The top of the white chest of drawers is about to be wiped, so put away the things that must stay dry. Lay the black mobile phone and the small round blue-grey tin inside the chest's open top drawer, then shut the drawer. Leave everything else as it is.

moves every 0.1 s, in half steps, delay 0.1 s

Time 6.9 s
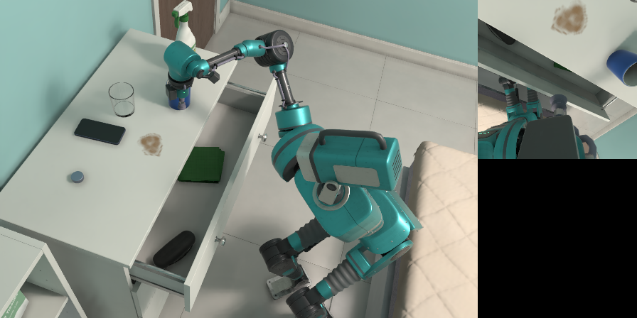C553 R477746478500600500455500589040e540716512

hold
R485508503502504502500
R464520508501510506500
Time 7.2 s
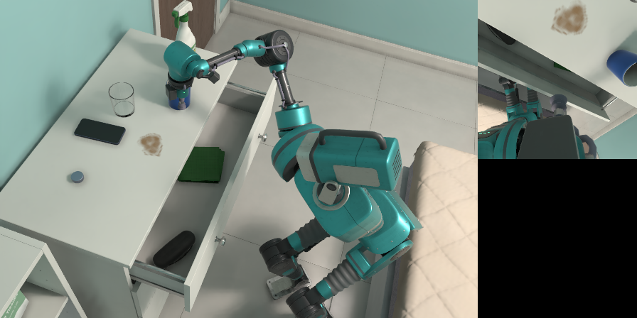C553 R476747479499600501456499590040e539716512

R439534511500518512500
R420542516501524516500
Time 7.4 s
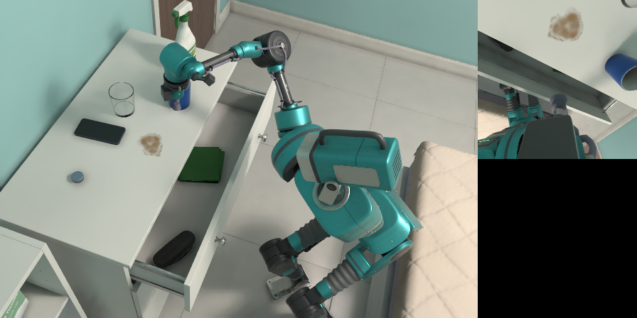C553 R470750480495600501462498593040e536717511

R411548518501526516500
R407550519501526518500
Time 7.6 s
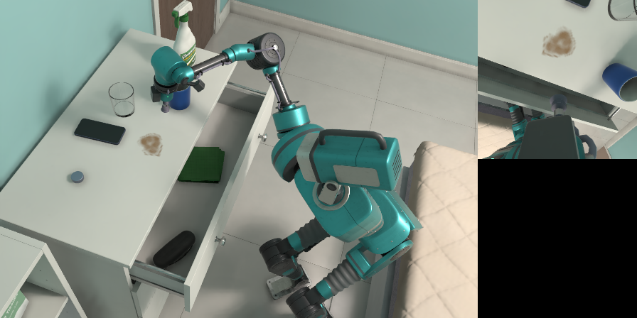C553 R460755482490599502472495596040e531718509

R405552519498526520500
R405552517498528520500
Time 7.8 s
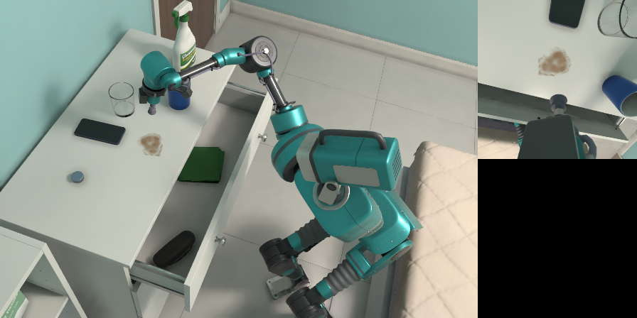C553 R450761484483598503482494598040e526720507

R405550519498528520500
R405550519496526522500
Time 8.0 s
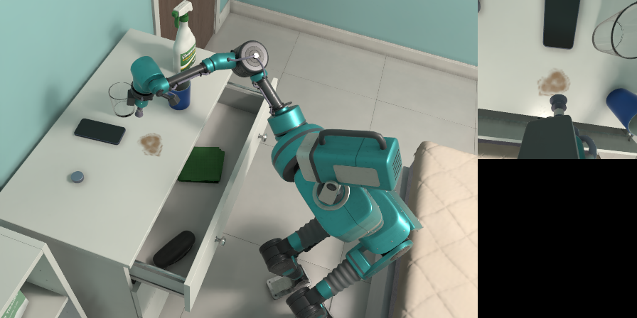C553 R439767486477597505493494600040e520723503

R407550519494526521500
R407550519494526521500
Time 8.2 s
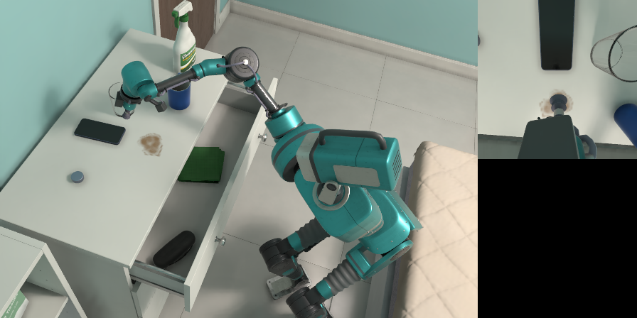C553 R429773488470595505503496600040e514726500

R416542515496522520500
R433534512495518515500
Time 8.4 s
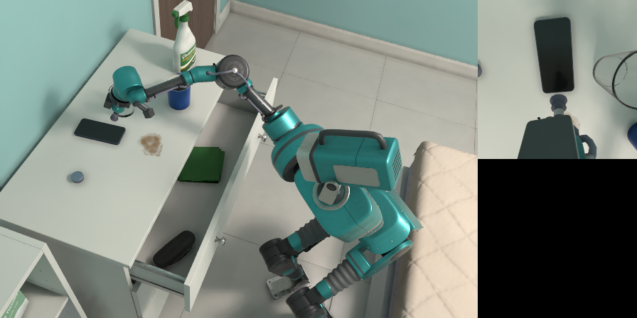C553 R420777490464593507512497599040e508731496

R458522506496512511500
R483508503
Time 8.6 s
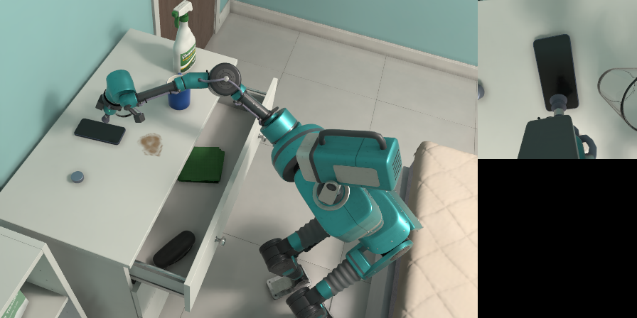C553 R415780491461592507517500599040e505734493

hold
hold
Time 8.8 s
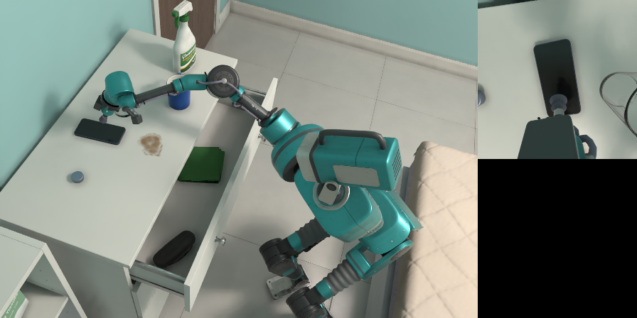C553 R414780491460591507517500598040e505734493

R498504500
R494514501
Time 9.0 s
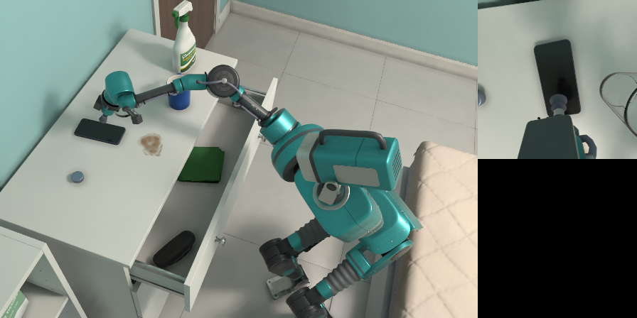C553 R414781491460591507517500598040e505734493

R490528500
R486542501e485518485
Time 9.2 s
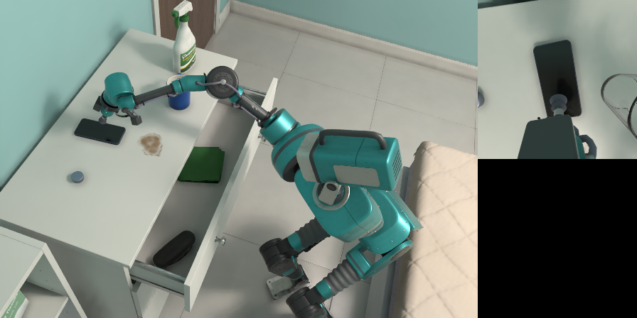C553 R413783491460591507517500598040e504735493

R483548503
R487540502
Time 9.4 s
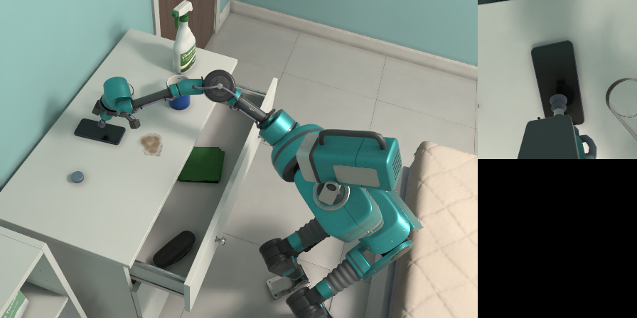C553 R411789491460591507517500599040e502738491

R494530501
R501520492498500498500
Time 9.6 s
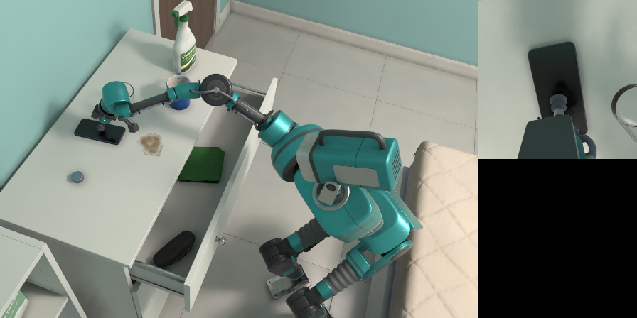C553 R410792492460591507517500598040e501740490

R509512483499500494500
R516506468498500487500
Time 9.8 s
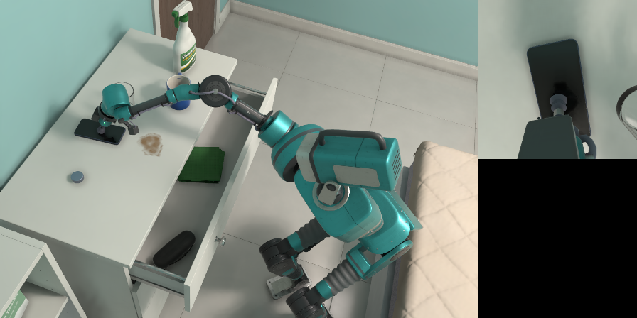C553 R411794490462592507517500598040e500740490

R522504457497500481500
R526504450496500479500
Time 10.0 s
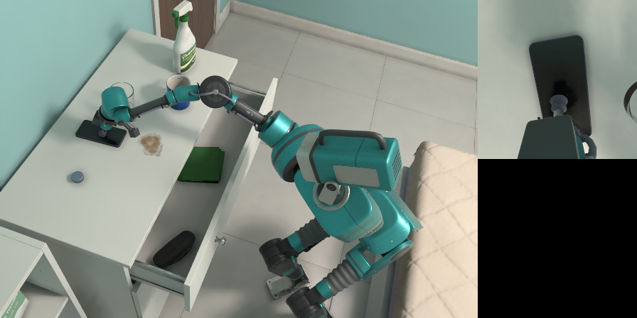C553 R414794485468595506517500598040e500740488

R528502448494500479500
R528502446494500479500e493502482
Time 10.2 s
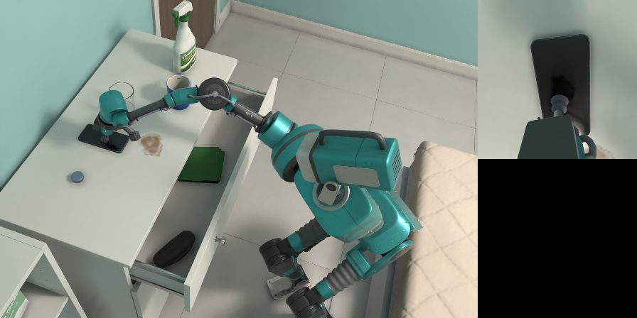C553 R417794479476597504517501598040e499739485

R528504446496500479460e492508488
R525504452497500481500e492512490
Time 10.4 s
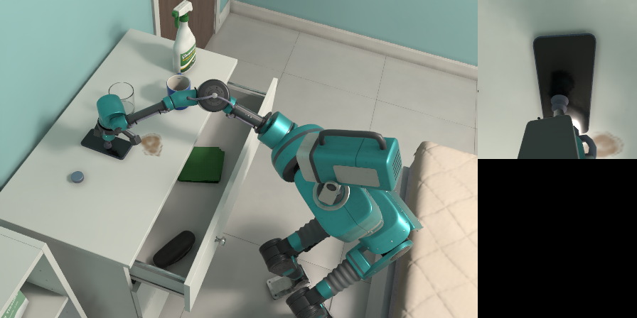C553 R420794473484599502517501598040e498740484

R522502459497500483500e493514493
R515500474496500489500e493508495
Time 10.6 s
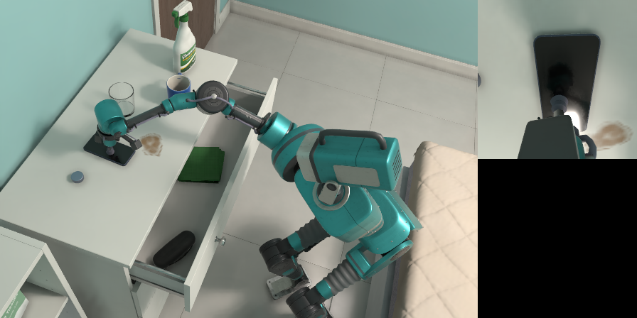C553 R422795469490600501517500598000e497741483

R507500487497500493500
R503498494
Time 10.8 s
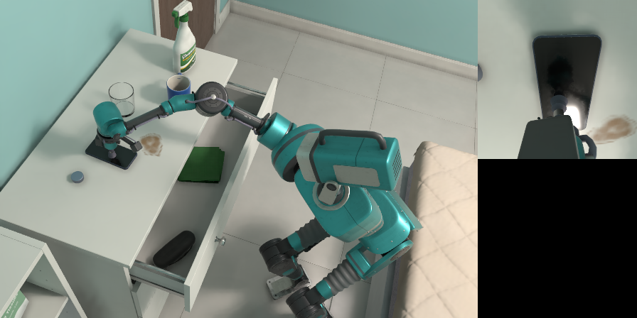C553 R423795467493600500518501598000e497741483

R500494498
R502482500
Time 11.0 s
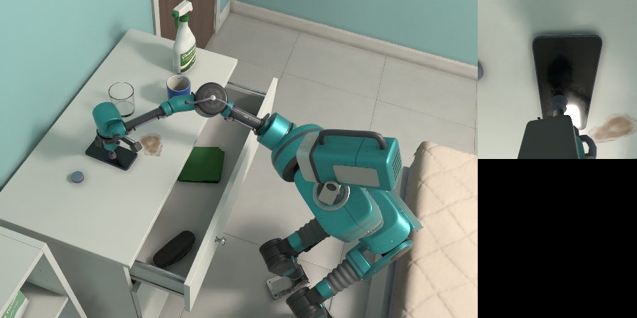C553 R423794467493600500518501598000e497742482

R504468499
R513454498500504500500
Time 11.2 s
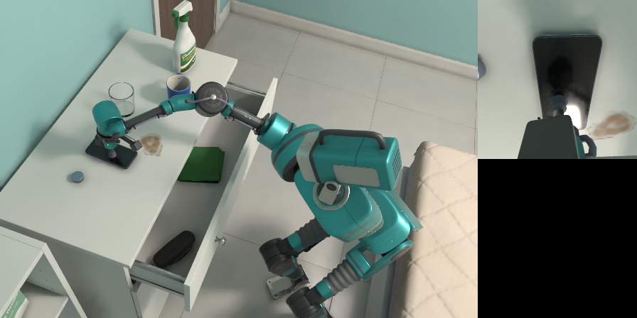C553 R424791467493600500518501598000e498740482

R522442500500508500500
R537438507500514500500
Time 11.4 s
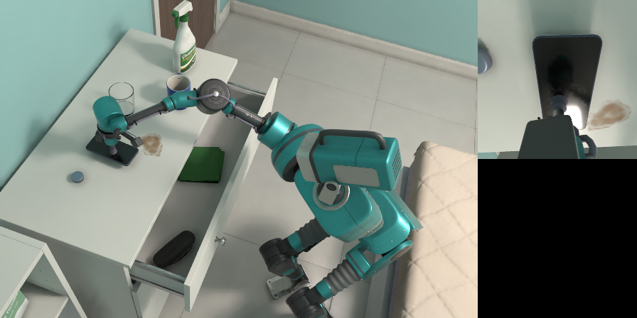C553 R426785467493600500520501598000e500737484

R552442518500520500500
R565448533500526498500
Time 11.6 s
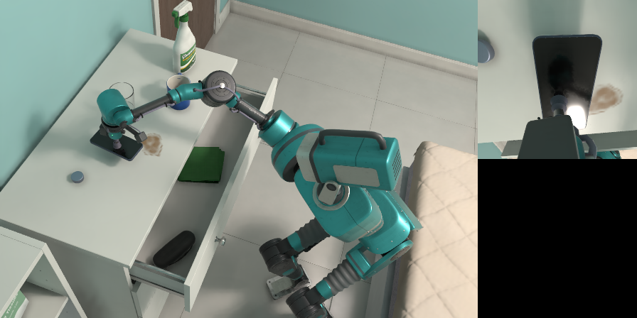C553 R432779469493600501528501596000e504732490

R578454541500530498500
R585458548498532498500
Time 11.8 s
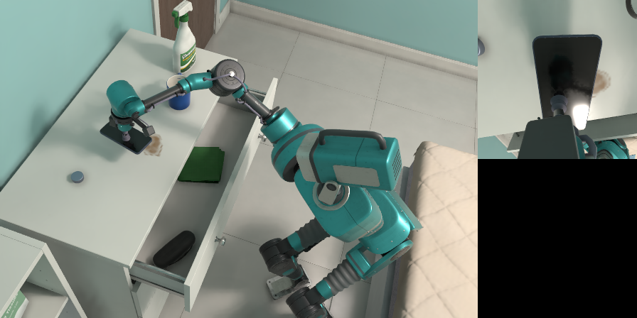C553 R440773473493600501538501592000e511728498

R588462551498532498500
R586464551501530496500e569492566
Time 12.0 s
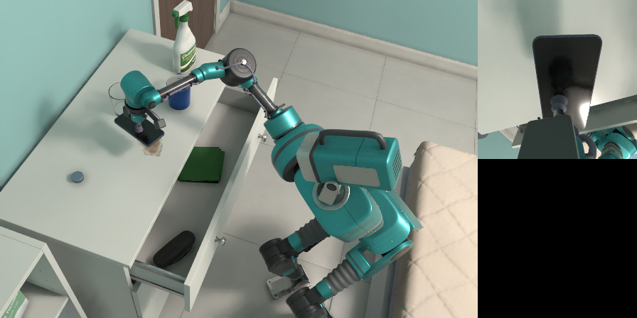C553 R450769478494600501549502587000e519728507

R583464548501530496500e569490554
R570468540500526498500e559496544
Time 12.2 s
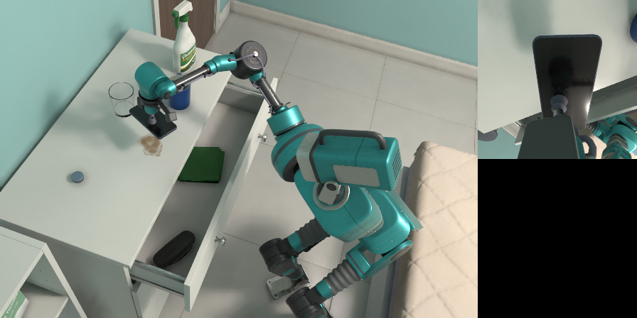C553 R459765484495600502559501581000e527727514

R551476530500520498500e543500530
R527488517
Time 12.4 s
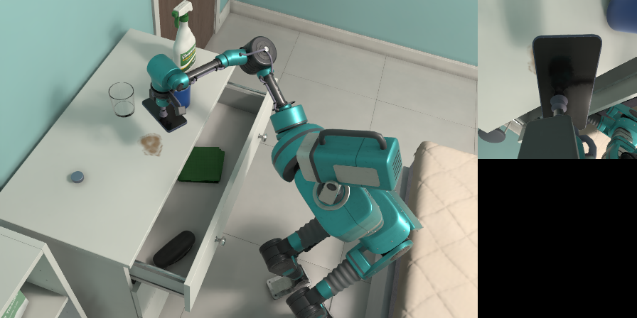C553 R465763487495600502565502576000e532727517

hold
hold
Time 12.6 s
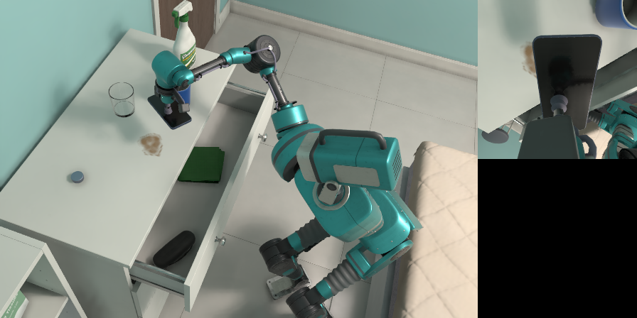C553 R466762488496600502566501575000e533727518

hold
R519494516500508500500
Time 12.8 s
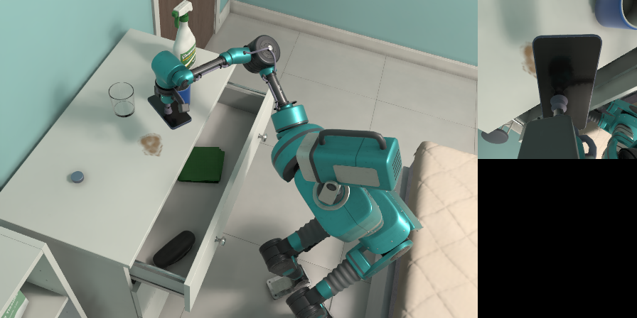C553 R466762488496600502566501575000e533727518

R540490534500518500500
R558486551502524500500
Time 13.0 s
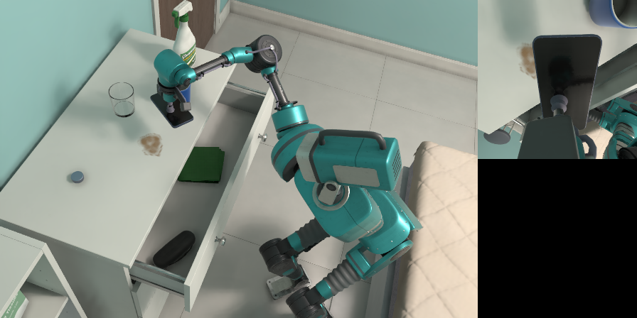C553 R470761492496600502571501571000e537728521

R570486560502528500500
R577488565500530498500e584504530
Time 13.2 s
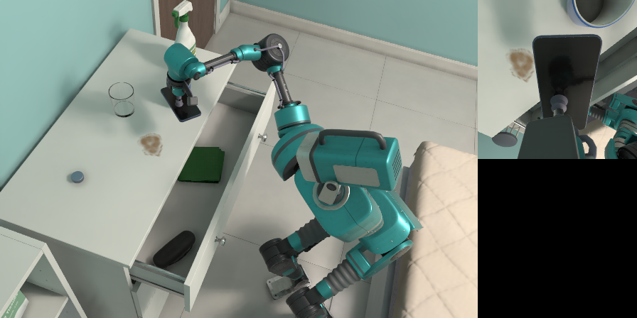C553 R477760498496600503578501563000e544731526

R579490568500532498500
R581494568502534498500
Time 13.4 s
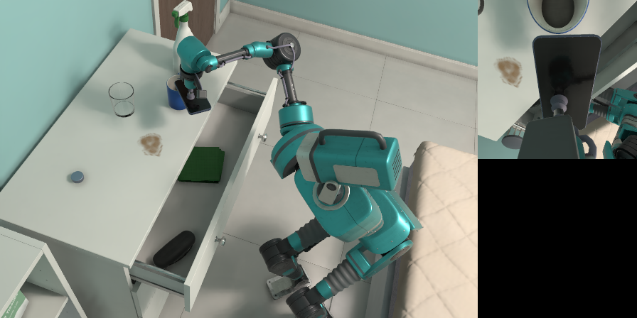C553 R486759505496600503585501553000e554730528

R581498568502534498500
R579506568502534498500
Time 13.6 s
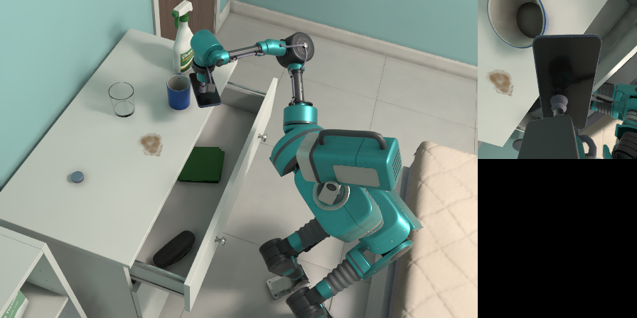C553 R495759513497600504591501542000e565730529

R577518565502534498500
R572534562502534500500e582518499
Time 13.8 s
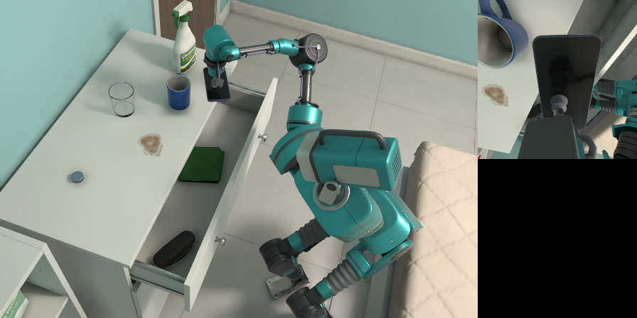C553 R503761520498600505595501530000e575731529

R567548557502534500500e572542507
R558564549502534500500e561550509
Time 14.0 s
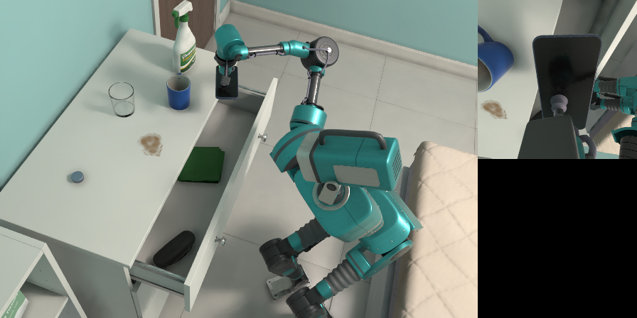C553 R511766527498600505599501517000e583735530

R549576544502532498500e551558510
R540584538502528498500e542552506
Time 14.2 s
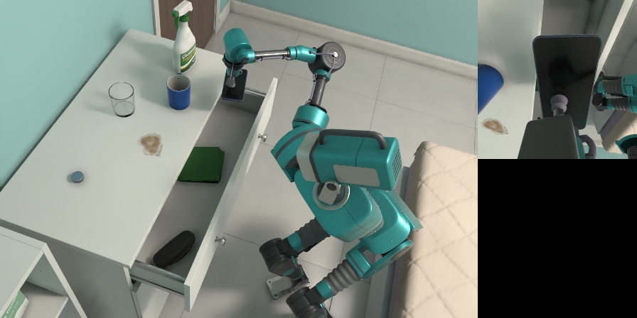C553 R516775531499600506600501505000e589742531

R531590532502522500500e538524495
R520594524502516500500e525514497
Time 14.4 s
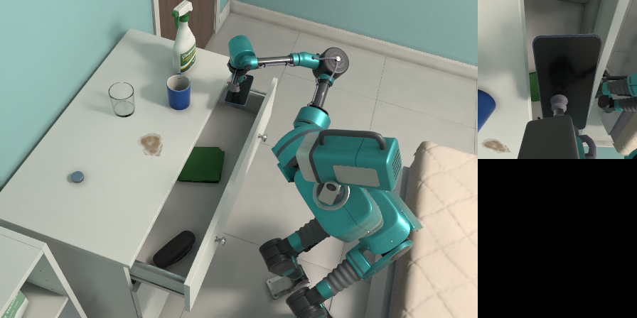C553 R520785535499600506600501496000e593745530

R510598520502512500500e512522502
R503600517500508500500e499526508
